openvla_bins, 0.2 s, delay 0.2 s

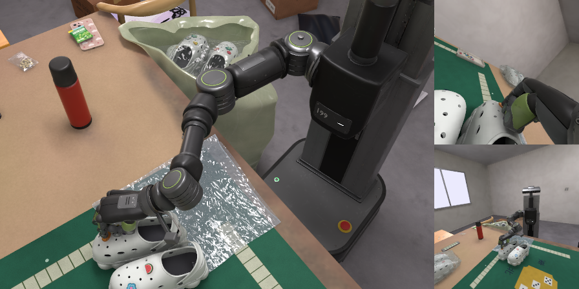R -238 192 967, -37 65 66, -93 -26 -26, 0, tips 23 46 76, 21 54 110, 6 50 71, -12 46 64, -27 44 58. Camera 982, 1 -60 -80

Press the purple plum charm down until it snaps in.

128 129 129 128 128 128 0 127 129 128 128 129 129 128 128 128 128 128 128 128 128 128
